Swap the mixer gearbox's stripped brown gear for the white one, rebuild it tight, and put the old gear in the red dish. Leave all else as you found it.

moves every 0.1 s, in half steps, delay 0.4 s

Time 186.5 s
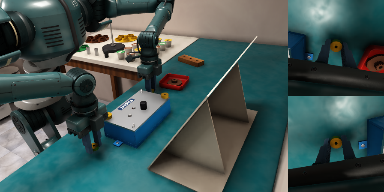C530 R456615387500600500556500583026e398541345 L501615469500600500551500586025e522542539

R560466514500512500500 L494452485500392500500
R578488519500512500500 L493462481500392500500e505484482
R590498522500514500500e583500528 L491470476500392500500e506482469
R587506521500514500500e575500530 L487482468501394502500e509488460
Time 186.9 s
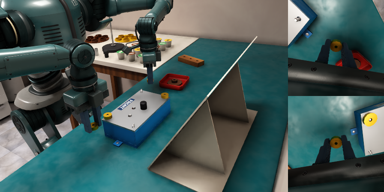C530 R460596388500600500562500578026e398534345 L501603469500600500488500599025e522538540

R576514518499512498500e565502531 L485492461498394501500e510494454
R549526511499512498500 L481500456500392500500e509496445
R524528505499512498500 L480500452500392500500
R508518500499508498500 L479504454500392500500
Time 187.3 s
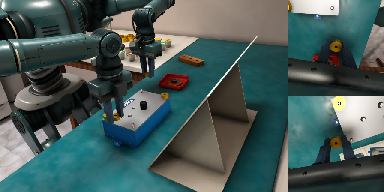C530 R477594392499600501570500572026e413532350 L499595464500600500420500561025e523534536

L483510461500392500500
L488516472498392501500
L493518481498392501500e500506479
Re500504500 L495518491500392500500e498504486
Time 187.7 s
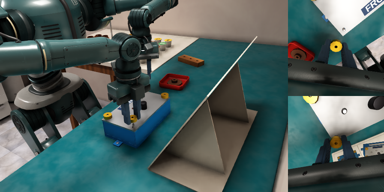C530 R486599394499600500576500565026e423533354 L495595455500600500401500486025e525533524

L497514497500400500500
L500508500500438500500
L502498499500476500500
hold
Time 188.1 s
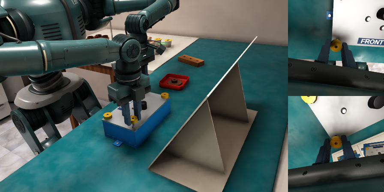C530 R486599394500600500576500565026e424533354 L493598449500600500441499419025e525535517

hold
L500502500
R499504502 L500504500
R499508502 L498506501
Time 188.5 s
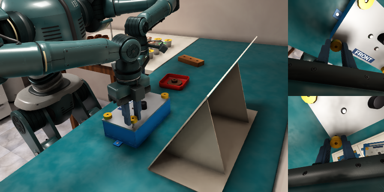C530 R486599394500600500576500565026e423534354 L492600449500600500476500403025e525536516

R500508500 L498508501
R500508500 L500508500
R500508500 L500508500
R500510500 L500508500
R500510500 L500508500
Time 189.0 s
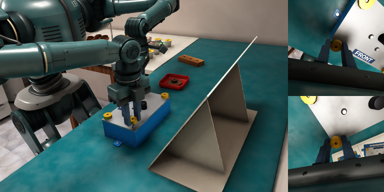C530 R486600394500600500576500565026e424534354 L492600449500600500476500403025e525536516

R500508500 L500508500
hold
hold
R500504500500524500500 L500502500502524499500
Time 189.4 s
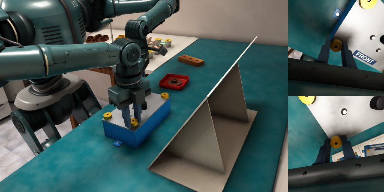C530 R486601394500600500576500565026e424535354 L492602449500600500476500403025e525537516

R500504500500550500500 L500502500502550499500
R500504500498578501500 L500502500500578500500
R500504500499600502500 L501502502500600500504e501494502
R500504500499610502500 L501502502500612500500
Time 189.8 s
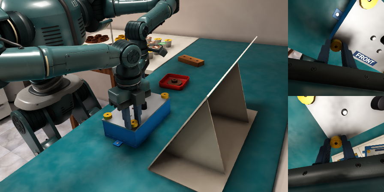C530 R486602394500600500576500565026e424536355 L492603449500600500476500403025e525538515

R500504500499612502500 L500502500500612500500
R500504500499612502500 L500502500500612500500
R500504500501614502500 L500502500500612500500e500492500
R500504500501614502500 L500502500500614500500
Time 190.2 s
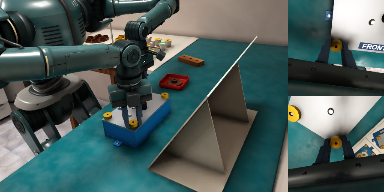C530 R486602394500600500598500517026e424536355 L492603449500600500430500429025e525537515

R500504500499612502500 L500502500500614500500
R500504500499612502500e500494500 L500502500500612500500
R500504500501612502500 L500502500500612500500
R500504500501612502500 L500502500500612500500
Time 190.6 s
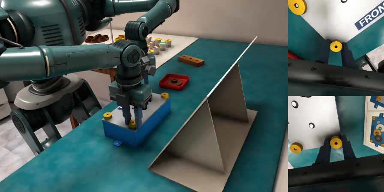C530 R486602394500600500579500439026e424536355 L492603449500600500400500504025e525536515

R500504500501612502500 L500502500502612499500
R500504500501612502500 L500502500500612500500e499492498
R500504500499612502500 L500504500500614500500
R500504500499612502500e500494500 L500504500500614500500
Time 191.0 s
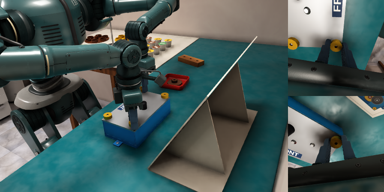C530 R487602394500600500509500400026e424535355 L492603449500600500436500577025e525535515

R500504500499612502500 L500504500500612500500
R500504500499614502500 L500504500502612499500
R500504500499614502500 L500504500502612499500
R500504500498612501500 L500504500500612500500
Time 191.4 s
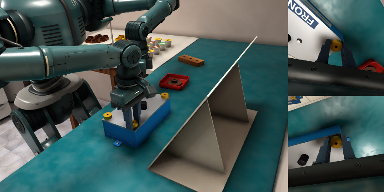C530 R486602394500600500433500426026e424535355 L492603449500600500514500599025e525534515

R500504500498608501500e500498500 L501504502500610500500
R501504502501588502500 L501504502502590499500
R501504502501560502510 L501504502502562499510
R500504500500512500508 L501504502500512500508
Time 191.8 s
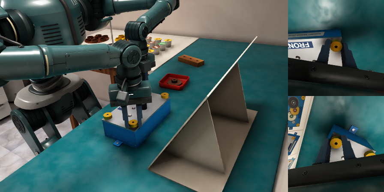C530 R486602394500600500400500501026e424535355 L492603449500600500583500556025e525534514

R502502499500466500500 L500502500500464500500
R500498500500426500500 L500498500500424500500e500494500
R500500500502400499500 L500498500500400500500
R500500500502390499500e498496499 L500500500500390500500
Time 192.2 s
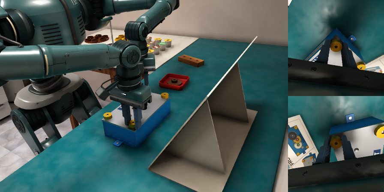C530 R486603394500600500420500560029e424535355 L492603449500600500600500495031e525534514

R500500500500388500500 L499500498500388500500
R500500500499386498500 L502500499500388500500
R500500500501386498500 L500500500500388500500e501500502
R500500500502388499500 L500500500500386500500
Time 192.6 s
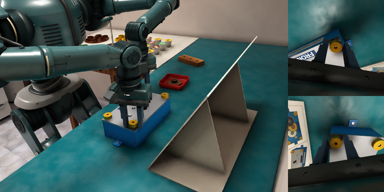C530 R486603394500600500402500517034e424535355 L492603449500600500591500541033e525534515

R500498500500388500500e500496500 L500500500500386500500
R500500500500388500500 L500500500500388500500
R500500500502388499500 L500500500500388500500
R500500500502388499500 L499500498500388500500
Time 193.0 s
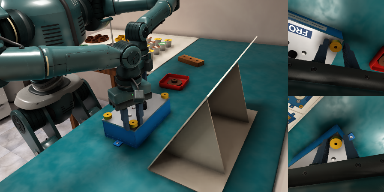C530 R486603394500600500421500439034e424535354 L492604449500600500531500595033e525535515

R500500500501388498500 L500500500500388500500e501498502
R500500500501388498500 L500500500500388500500
R500500500499388498500 L500500500499388498500
R500502500500388500500 L500502500499388498500
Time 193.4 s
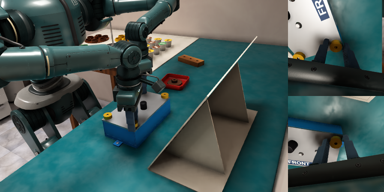C530 R486603394500600500492500400034e424535355 L492603449500600500451500587033e525535515

R501500502502386499500 L500500500500388500500
R500500500502386499500 L500500500500386500500
R500500500500388500500e501496502 L500500500500386500500e500500500
R500500500500388500500 L500500500500388500500
